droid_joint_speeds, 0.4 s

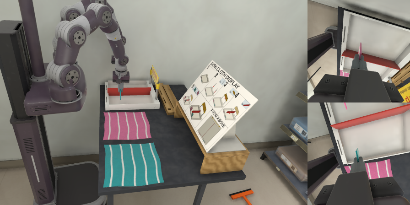R joints -36 20 36 99 29 19 -72, 352 68 128, 3 22 -98, 99 -17 -1, 3. L joints 17 20 30 105 12 32 59, 375 262 140, -6 -13 -99, 100 -7 -5, 3. Torso joints 743. Base. Camera 109 -1087 767, 32 79 -52, 94 -32 9

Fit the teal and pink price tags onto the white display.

[0.00, 0.02, -0.01, -0.01, -0.01, 0.01, 0.01, 1.00, 0.00, 0.02, 0.00, -0.02, 0.00, 0.01, 0.00, 1.00, 0.000, -0.198, -0.023, 0.069]
